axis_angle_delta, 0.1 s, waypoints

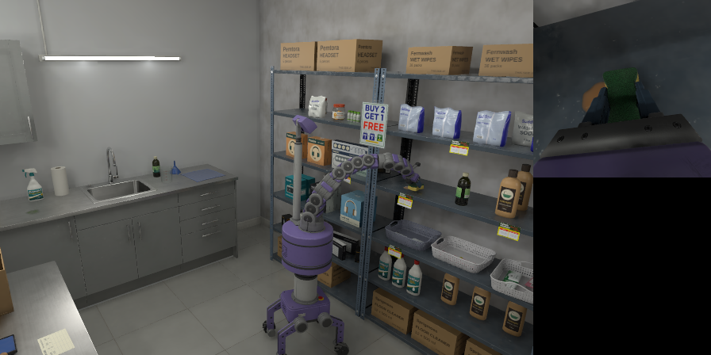R 751 -75 1194, 67 25 -70, 35 -94 0, 46. Base. Camera -877 -2172 2003, 25 92 -30, 96 -26 0

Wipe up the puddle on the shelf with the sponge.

position: 1.6 0.4 -1.4; rotation: -0.16 -0.95 0.26 0.6; gripper: 4.5
base: 0.1 0.0 0.0
